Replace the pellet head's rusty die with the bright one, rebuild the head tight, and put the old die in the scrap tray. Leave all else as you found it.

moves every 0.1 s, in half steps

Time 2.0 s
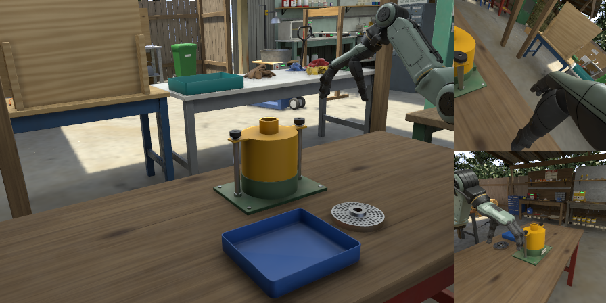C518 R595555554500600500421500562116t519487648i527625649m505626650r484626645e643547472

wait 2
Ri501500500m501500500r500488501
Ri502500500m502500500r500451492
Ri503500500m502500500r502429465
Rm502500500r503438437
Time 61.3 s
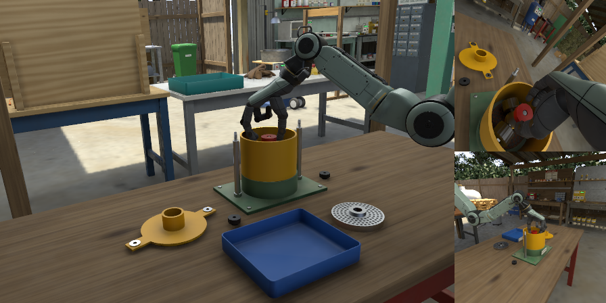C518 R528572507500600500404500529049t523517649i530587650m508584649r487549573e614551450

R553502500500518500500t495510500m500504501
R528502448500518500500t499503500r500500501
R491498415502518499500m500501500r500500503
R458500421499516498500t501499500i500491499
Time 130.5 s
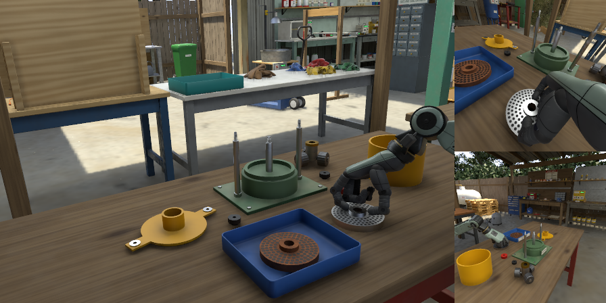C518 R578608454479591464425509566028t522523629i522588630m508552589r487548580e669580396

R502504499
hold
hold
Rt500502500i500497501
Rt500504500i500496501
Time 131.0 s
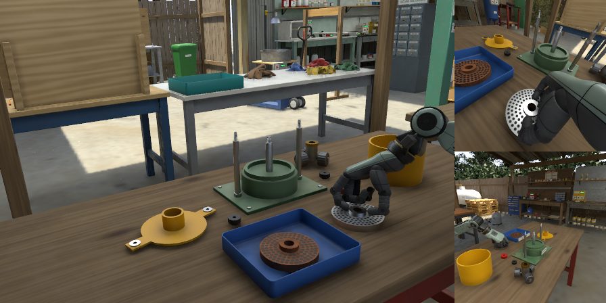C518 R578609454479591464425509566028t522524629i522588630m508552589r487548580e670580396

Ri500496501
Rt500505500i500495500
Ri500501500
Ri500501500
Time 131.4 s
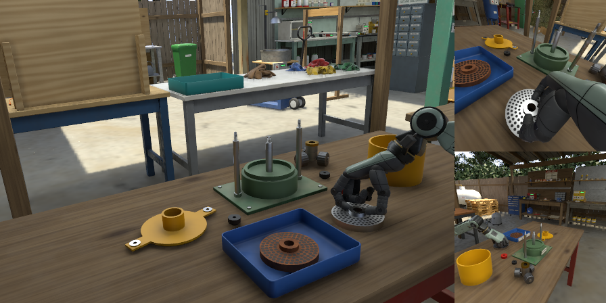C518 R578609454479591464425509566021t522529629i522585630m508552589r487548580e669580396

Rt501502500
Rt501505498i501492498m500500499r500500499
Rt502513495i503483494m500500496r500500496
Rt502520492i504477490
Rm500500496r500500496
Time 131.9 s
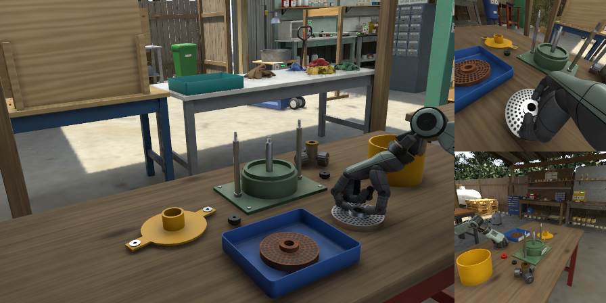C518 R578609455479591464425509566019t523530628i523584630m508552586r487548577e669580396

Rt502521492i504477491m500500496r500500497
Ri504477490m500500496r500500497
Rm500500496r500500497
Rm500500496r500501497
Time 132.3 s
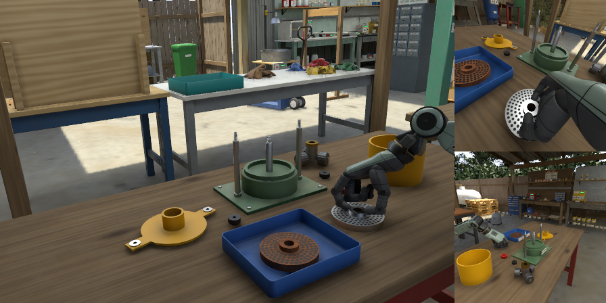C518 R578609455479591464425509566019t523531629i523584630m508552582r487548573e669580396

hold
R501502497499500498500t502521491m500500497r500501497
R501500497m500501497r500501497
R501496497497500499500
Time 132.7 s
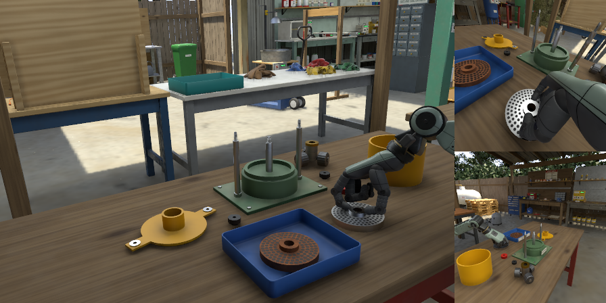C518 R578608455480591464425509566019t522531629i523584630m508553577r487550569e669580396

R501492497496498497500
R502486499m500501499r500502499
R500480500499498498500
R499474503
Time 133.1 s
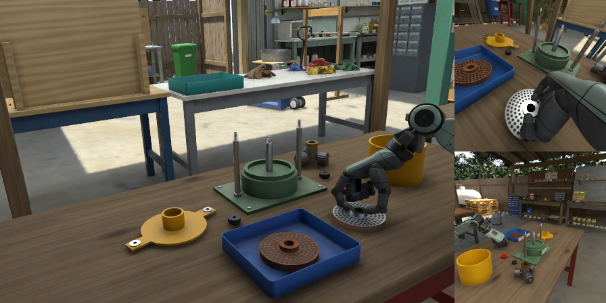C518 R578607454482591462425512564019t522530630i523583631m508554576r487552568e668580397

R499468503500500500500
R500458504
R493450508
R487448514500502500500t503522489
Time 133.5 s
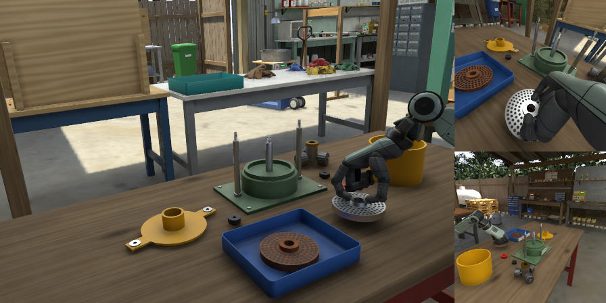C518 R577600455482590461425512565019t521530630i523583631m508554576r487552567e665580401

R481446520500504500500
R475438525500504500500
R470430533500504500500
R464428538500504500500
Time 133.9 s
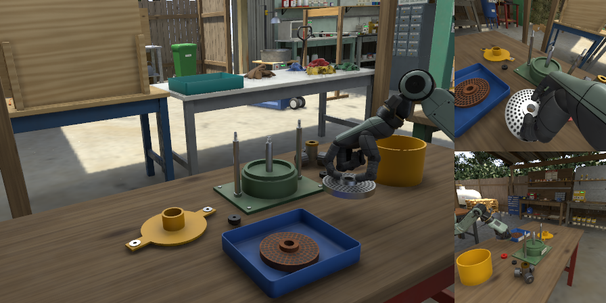C518 R573589459481590462426513567019t521530630i523583631m508554576r487552567e657579410

R459428541500506500500
R456430543500506500500
R455434546501506502500
R454438549501508502500
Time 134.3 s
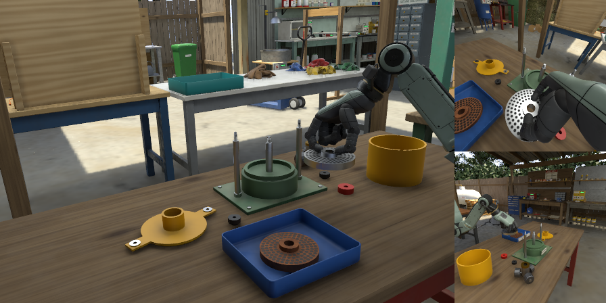C518 R562573470479590463430513570019t521530630i523583631m508554576r487552567e643575425

R450442551502508499500
R447448553502506499500
R445456554501506502500
R443464557501508502500
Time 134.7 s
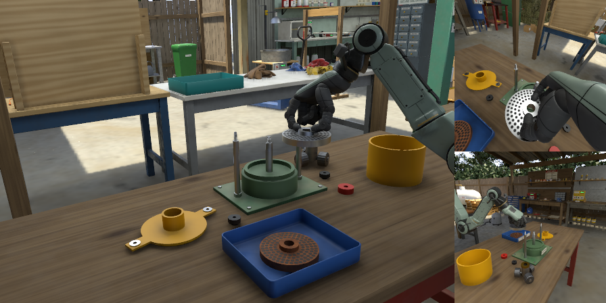C518 R549563482478590463434513574019t521530630i523583631m508554576r487552567e630567437

R444472559
R446482555503506501500
R452494550
R457500542502504503500
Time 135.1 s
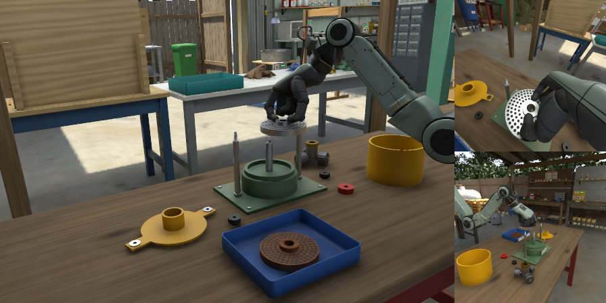C518 R537561494477591464436514576019t521530630i523583631m508554576r487552567e621559445

R467504535502504503500
R476506527503504501500
R483504519
R491502509
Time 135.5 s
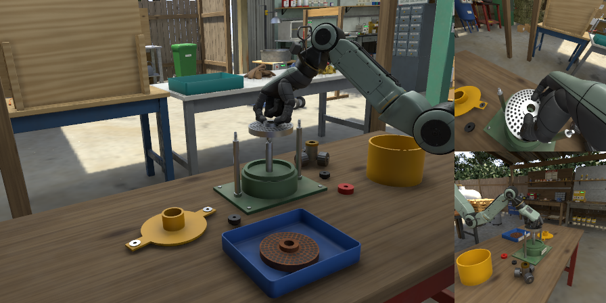C518 R530563501476590465438513577019t521530630i523583631m508554576r487552567e618555448

R497498504
hold
R503492501
hold
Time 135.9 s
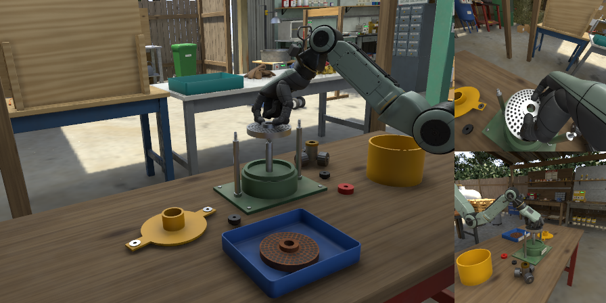C518 R530564501475591466438513577019t521530630i523583631m508554576r487552567e618555448

hold
hold
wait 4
R503490498
hold
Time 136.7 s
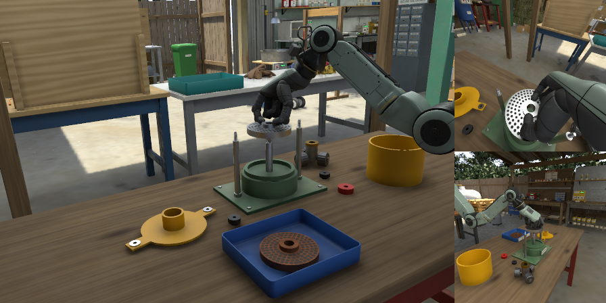C518 R530564501475591466438512578019t521530630i523583631m508554576r487552567e618555448

hold
Rt504522488i504479490
hold
hold
R503496501
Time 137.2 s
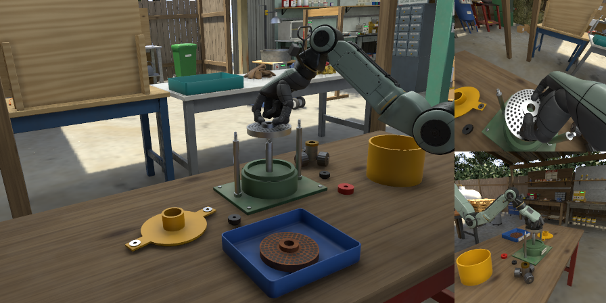C518 R530564501475591466438512578019t522531630i523583631m508554576r487552567e618555448

R503500501
R501510502
R501518502
R503522501
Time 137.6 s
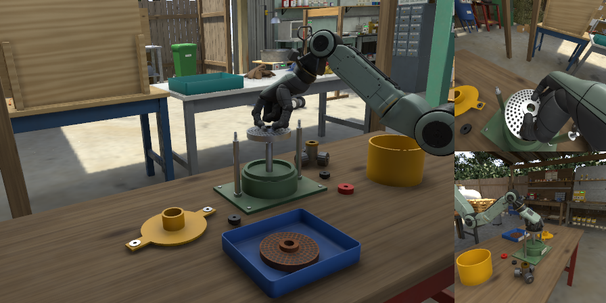C518 R530568501475591466438513577019t522531630i523583631m508554576r487552567e619556447

R503522501
R503522498
R503524498
R502524499
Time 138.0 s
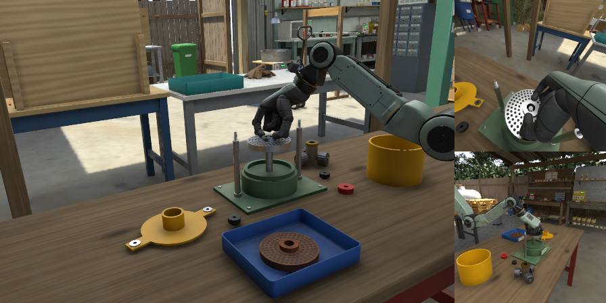C518 R530575501475591466438512578019t522531630i523583631m508554576r487552567e621558445

R503524501
R503522501
R503522501
R502522499
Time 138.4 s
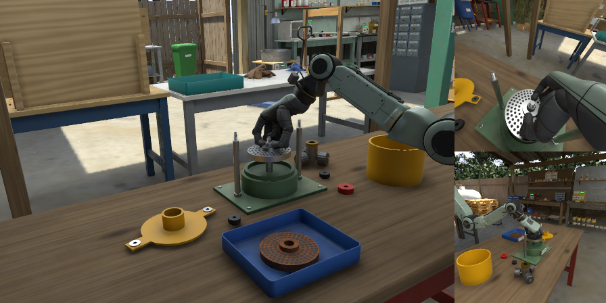C518 R530582502475591466438513577019t522531630i523583631m508554576r487552567e623560444

R502524499
R502524499
R502522499
R503520501
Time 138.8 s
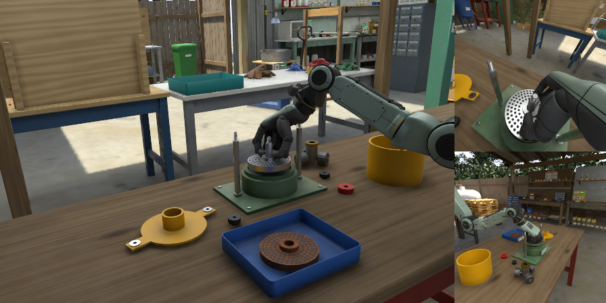C518 R530588501475591466438513577019t522531630i523583631m508554576r487552567e624562442

R503520501
R502512499
R502506499
hold
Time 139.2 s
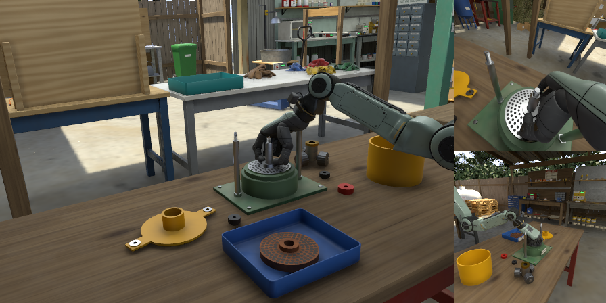C518 R530593501475591466438512578019t522531630i523583631m508554576r487552567e625563441

hold
hold
R502504499t502512495i502488495
Rt500501500i500499500
Rt500499500i500501500
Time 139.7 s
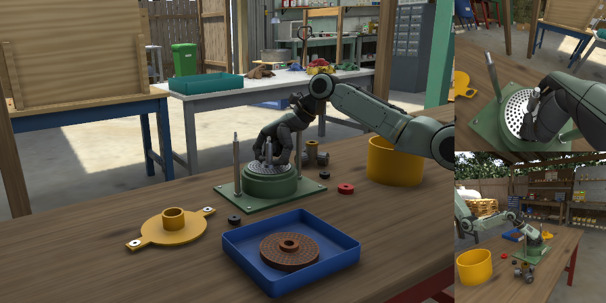C518 R530593501475591466438512578020t522530630i523583631m508554576r487552567e625562441

hold
Rt500498500i500501500
Ri500502500
Rt499494500i499506500m500500501r500500501
R500500500i499507500m500499506r500498505
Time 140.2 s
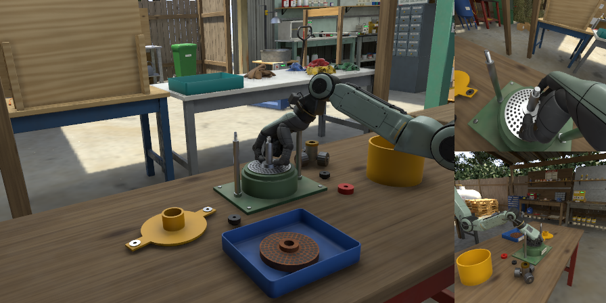C518 R530593501475591466438512578023t522528630i523585630m508554576r487552568e625563441

R500494500t500496499m500499507r500499506
R500484500i499504500m500500507r500499506
R500466500i499500500m500500507r500499506
R500452500i500498500m500499506r500498505
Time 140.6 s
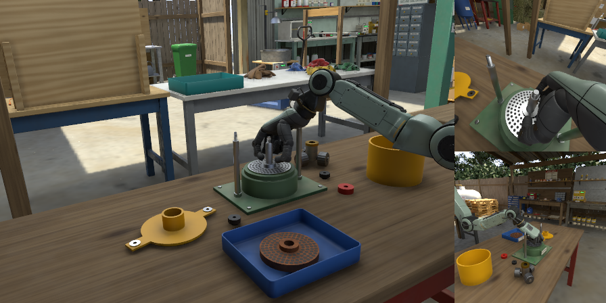C518 R530589501475591466438512578030t522524629i522591631m508554584r487550575e624562442

R500446500m500499505r500498505
R498444501
R498442501
R500442500
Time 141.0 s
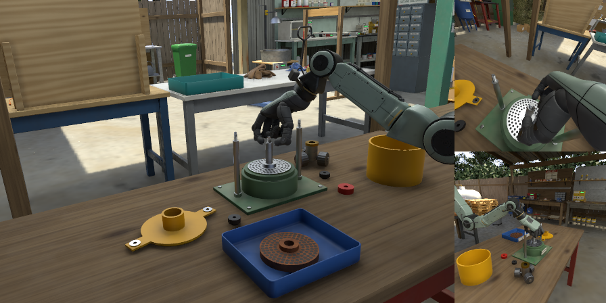C518 R530577501475591466438512578028t522524629i522589631m508552589r487548580e622559444

R500442500
R500446500
R500454500
R500466500
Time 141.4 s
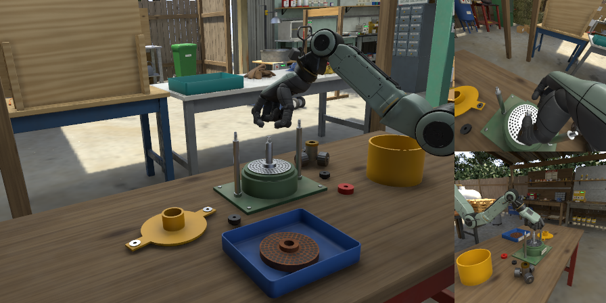C518 R530565501475591466438512578028t522524629i522589631m508552589r487548580e619556447

hold
R498500501
hold
hold
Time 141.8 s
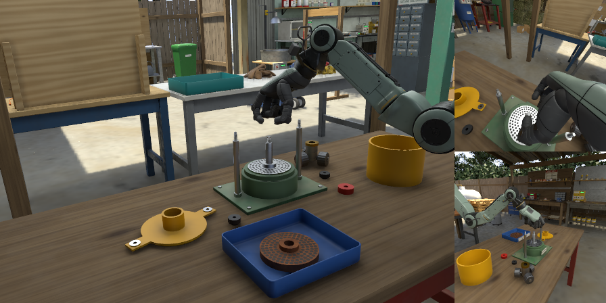C518 R530564501475591466438512578028t522524629i522589631m508552589r487548580e618555448

hold
hold
hold
R500502500
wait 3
Rt500500501i500501502m500500501
Rt500495510i500508512m499501514r500499506
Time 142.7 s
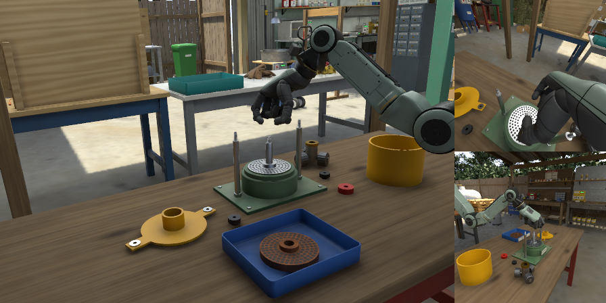C518 R530564501475591466438512578029t522524629i522590632m508552590r487548580e618555448

Rt501482518i502522518m498514538r499503531
Rt501470517i504529515m497548555r498526557
Rt499471509i505522507m498563546r496569558
Rt498480502m499553522r498569535
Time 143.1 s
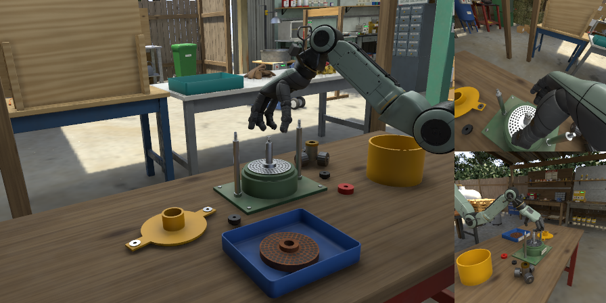C518 R530564501475591466438512578100t522493648i526621650m505603649r484589645e618555448

Rt497491499i502504500m500532504r500552509
Ri501504499m500515499r501522498
Rr500510498
Rr500504499
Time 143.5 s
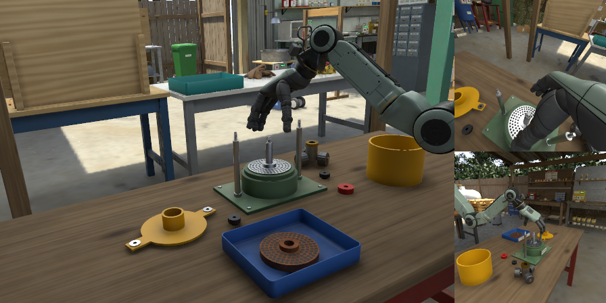C518 R530564501475591466438512578116t520488647i527625649m505625650r484626645e618555448

hold
hold
R509498504t500509501i500493501m500496500r500496500
R521496509502500499500t500512501i500489501m500492500r500492500
R537494516503502498500t499514501i500488501m500489500r500489500
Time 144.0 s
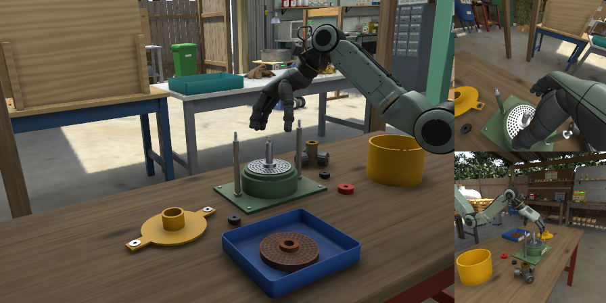C518 R531564502475591466438512578112t520492648i527621650m505623649r484624645e619556448

R554492522506502494500t499512500i500489500m500489500r500489500
R571494533509502492500t499507500i500490500m500489500r500489500
R582496544513502490500t500507500i500495500m500489500r500489500
R584500552515502489500t500505500i500495500m500495500r500494500
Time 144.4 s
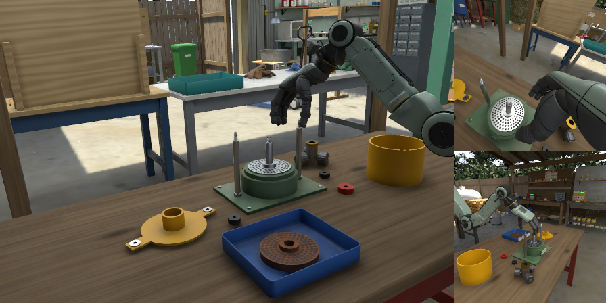C518 R545563509478594472440510579084t519505648i527607650m505609649r484610645e625558450

R581504558515500489500i500496500m500495500r500495500
R575512564516500488500t500505500i500497500m500499500r500497500
R568518568518502487500t501513500i500494500m500496500
R557528573516502488500t500500501i500499500m500498500
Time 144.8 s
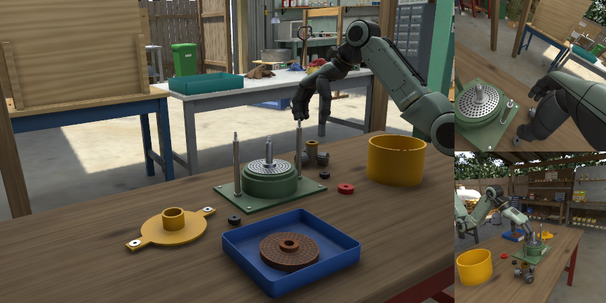C518 R564565525487598486442504581071t519513648i527602650m505604650r484603645e631559453

R544536578516502488500t500497500
R527546581516502488500
R512552578516500491500
R498550565512500493500
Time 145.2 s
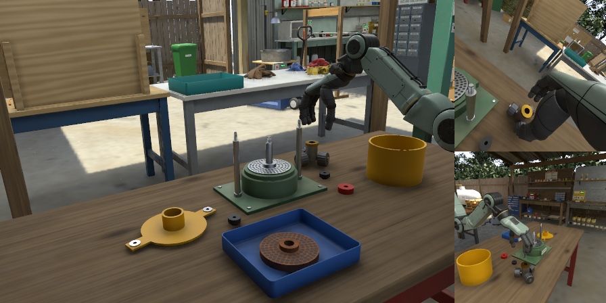C518 R572575543495600497442499581072t519511649i527601650m505602650r484603645e634558456

R489542550510500494500
R486528533
R489518518506502499500
R492508507
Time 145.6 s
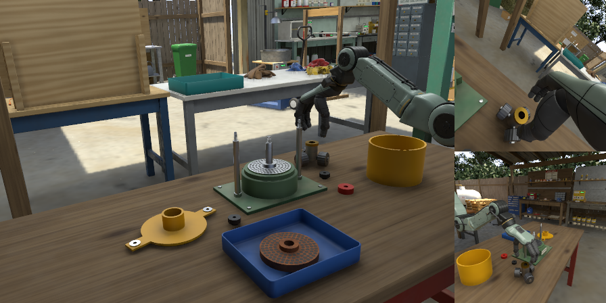C518 R570582551498600502442497582073t519510649i527602650m505602650r484603645e632556458

hold
hold
hold
hold
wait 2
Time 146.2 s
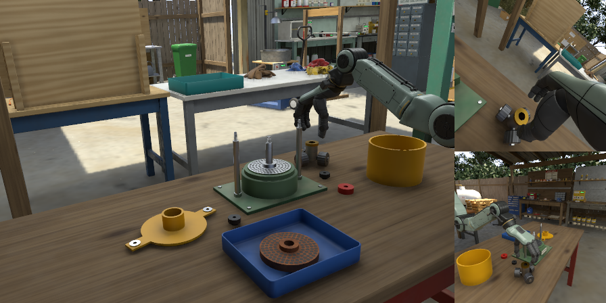C518 R569582551498600503443496582073t519510649i527602650m505602650r484603645e632556458

R500508500t500504500i500497500m500497500r500496500
R500518500t500505500i500495500m500495500r500495500
R500532500t500505500r500495500
R502542499t500505500i500495500m500495500r500495500
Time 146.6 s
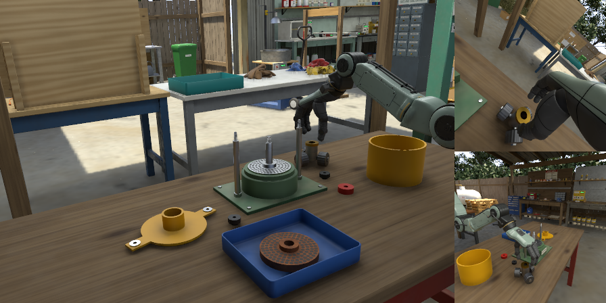C518 R569586552498600503443496582065t519514649i527597650m505598650r484599645e633557457

R502536499t500504500i500495500m500495500r500495500
R500524500t500504500i500495500m500495500r500495500
Rt500504500i500495500m500495500r500495500
Rt500504500i500495500m500495500r500495500
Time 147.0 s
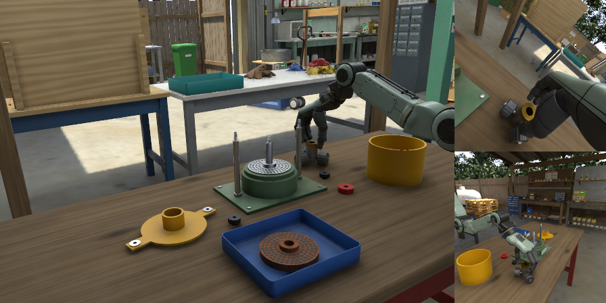C518 R570592551498600503443496582054t519519649i527592650m505592650r484593645e634558456

R500500500t500504500i500495500m500495500r500495500
Rt500504500i500495500m500495500r500495500
Rt500504500i500495500m500495500r500495500
Rt500504500i500495500m500495500r500495500
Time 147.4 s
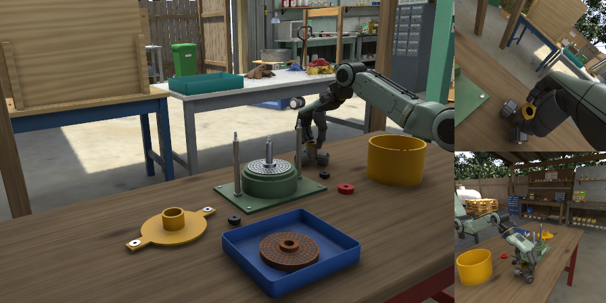C518 R570592551498600503443496582044t520523649i527585650m505586650r484586645e634558456

Rt500504500i500495500m500496500r500495500
Rt499500500i500495500m500496500r500495500
Rt500499500i501500500m500495500r500495500
Rt500503499i500498499m500501500r500496500
